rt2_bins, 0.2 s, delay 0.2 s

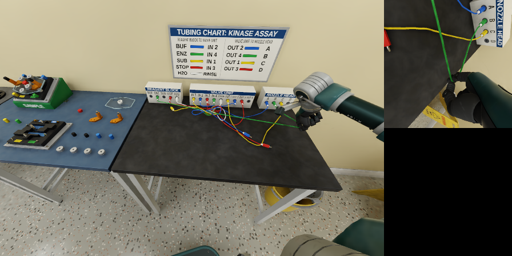R 379 -574 122, -62 -40 -68, 78 -41 -47, 0, tips 33 78 94, 29 110 121, 5 40 64, -10 37 59, -22 37 54. Base. Head -14 46. Camera 133 -23 537, 67 -17 -72, -24 -97 0

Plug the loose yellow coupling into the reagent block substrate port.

0 127 127 127 128 128 128 255 128 128 128 128 128 128 128 128 128 128 128 128 128 128 128 128 128 128 128 128
